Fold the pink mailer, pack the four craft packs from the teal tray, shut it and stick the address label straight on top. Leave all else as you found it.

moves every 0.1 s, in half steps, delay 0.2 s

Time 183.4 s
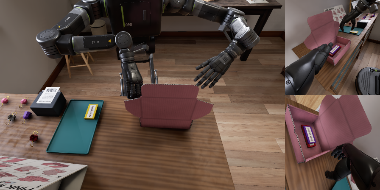C548 R486633377479597484552497415054t515512624i521581625m504581625r487581621l473584610e398585406 L569628401460588524559505581030t556396575i527357597m505347602r483355597l460377585e620598483

R394520497510442496500t500499500i500501500m500501500r500502500l500501500
R398526492514452495500e434484572
R401532490516458493500e454488556
R400536488519460493500t500499500i500502500m500502500r500502500l500502500e471502539
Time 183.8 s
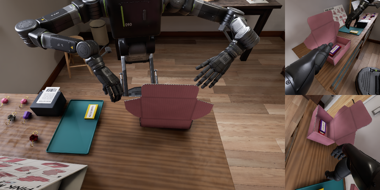C548 R462636376489597479586499450055t515512624i521581625m504581625r487581621l473584609e370582426 L569628402460588524559505581030t556396575i527357597m505347602r483355597l460377585e620598483

R397540488521460493500t500499500e485530525
R394542488524456493500
R419532494519466493500
R465512498507482496500
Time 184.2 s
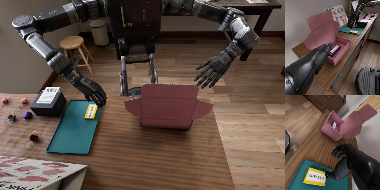C548 R439644374499600491598500482058t515511624i521583625m504583625r487584621l473586609e363583435 L569628402460588524559505581030t556396575i527357597m505347602r483355597l460377585e620598483

hold
R503498503
hold
hold
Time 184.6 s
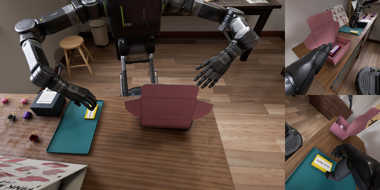C548 R428649373503600500600497498058t515510624i521584625m504584625r487584621l473587609e364587435 L569628402460588524559504581030t556396575i527357597m505347602r483355597l460377585e620598483

hold
hold
R501498501
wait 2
R500504500
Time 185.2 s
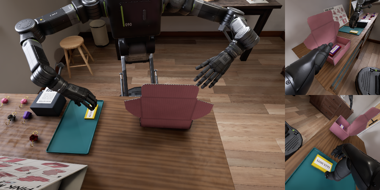C548 R428649374502600499600498498058t515510624i521584625m504584625r487584621l473587609e364587435 L569628402460588524559505581030t556396575i527357597m505347602r483355597l460377585e620598483

R503524503
R507546504
R507558504
R503556503i500499500m500499500r500499500l500499500
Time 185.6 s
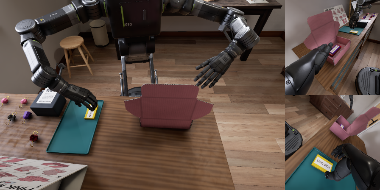C548 R429651374502600499600498498058t515510624i521584625m504584625r487584621l473587609e364588435 L569628402460588524559505581030t556396575i527357597m505347602r483355597l460377585e620598483

R501542501
R500526500500502500500
R499512501t500501500
R500504503500500500500
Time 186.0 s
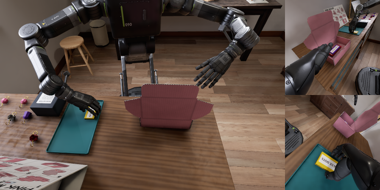C548 R430662374503600500600497498058t515510624i521583625m504583625r487584621l473586609e366592434 L569628402460588524559505581030t556396575i527357597m505347602r483355597l460377585e620598483

R500502503
Rt500503500i500497500m500497500r500497500l500498500
Rt500509500i500492500m500492500r500491500l500493500
Rt500504500i500495500m500495500r500494500
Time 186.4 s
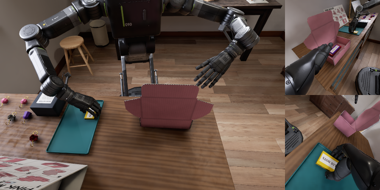C548 R430663374502600500600498497057t515510624i521583625m504582625r487584621l473586609e366593434 L569628402460588524559505581030t556396575i527357597m505347602r483355597l460377585e620598483

Rt501511500i500497500m500499500r500495500l499495500
Rt501519498i500494499m500498500r500497500l499496500
Rt502524496i500490498m500496499
Rr500497500
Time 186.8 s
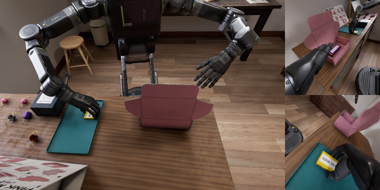C548 R430663374502600500600498497048t515514624i521577626m504577625r487576621l472578610e366593434 L569628402460588524559505581030t556396575i527357597m505347602r483355597l460377585e620598483

Rt501522496i500487498m501493499l500497500
Rr501496499
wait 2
R507456502501508499500
R520414500501518499500e486462508
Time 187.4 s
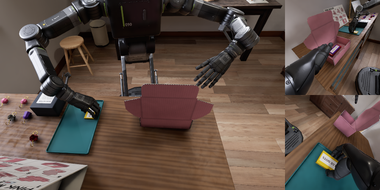C548 R430663374502600500600498497044t515517624i521576625m504576625r488575621l472573610e366593434 L569628402460588524559505581030t556396575i527357597m505347602r483355597l460377585e620598483

R542406498499538499500
R562430498500554500500
R574450499500560500500
R579460499500556500500
